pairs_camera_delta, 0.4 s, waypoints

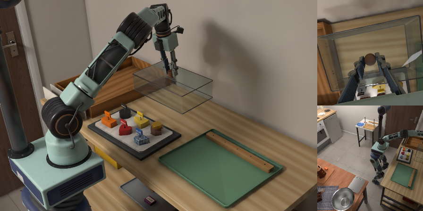R 55 -156 1770, 18 78 60, 72 31 -62, 33. Base. Camera 947, -5 -87 -49

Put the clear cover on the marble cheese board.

position x=-120 y=+52 z=-103 rotation rx=-0.6 ry=-1.2 rz=-0.5 grip=-10 | base forward=+0 left=+0 turn_left=+0.0
